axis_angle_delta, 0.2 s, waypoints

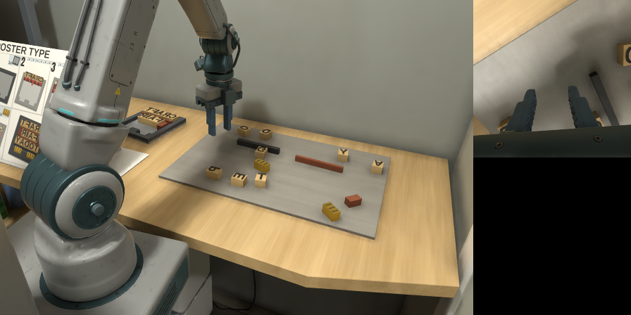R 515 -71 79, 0 0 -100, 84 -54 0, 39. Base. Camera -306 -354 503, 83 24 -51, 28 -96 2

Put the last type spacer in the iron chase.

position: -4.2 -11.2 0.0; rotation: -0.04 0.04 -1.00 6.4; gripper: 3.8
base: 0.0 0.0 0.0
